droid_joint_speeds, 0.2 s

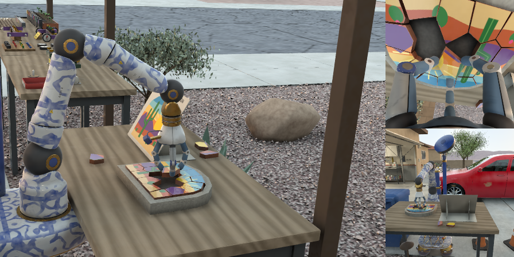R joints -24 10 -36 112 8 57 -88, 449 -53 69, 5 1 -100, 29 96 2, 50, tips 0 -32 146, 29 17 146, -29 17 146. Torso joints 416. Base. Camera -183 -1535 709, 41 86 -30, 91 -41 6

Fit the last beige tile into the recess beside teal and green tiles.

[0.01, 0.03, 0.01, 0.04, 0.01, -0.10, -0.04, 0.75, 0.000, 0.000, 0.000, 0.000, 0.000, 0.000, 0.000, 0.000, 0.000, 0.000, 0.000, 0.000, 0.00]
